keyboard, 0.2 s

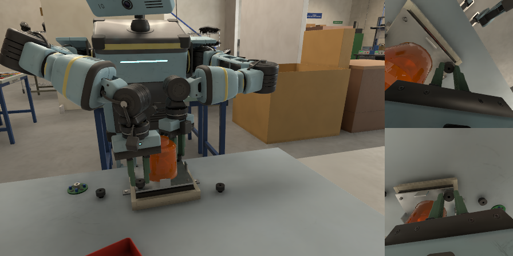R -140 331 586, 0 100 1, -93 0 -36, 25. L -50 331 743, -1 100 0, 62 0 78, 23. Base. Camera 404, 0 31 95, 100 1 0

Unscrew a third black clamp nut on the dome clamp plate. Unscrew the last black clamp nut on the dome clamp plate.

R> k1 q25 x25 L> q24 x23
